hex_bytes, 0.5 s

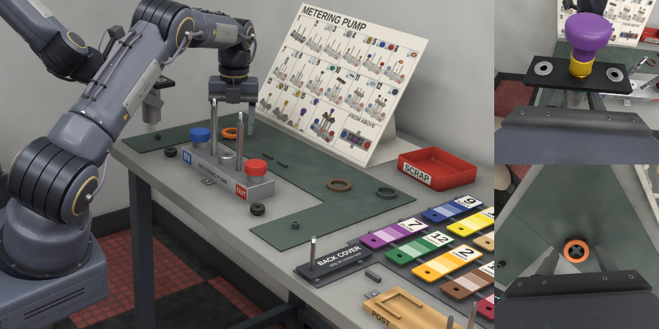R -16 597 1493, 0 100 0, 100 0 -1, 70. L -189 496 1391, 66 57 49, 60 0 -80, 40. Base. Camera 620, 1 42 91, 100 -3 0

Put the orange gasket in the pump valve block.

7DF80D7C7800800800A6F800800800800800800BE1800800800
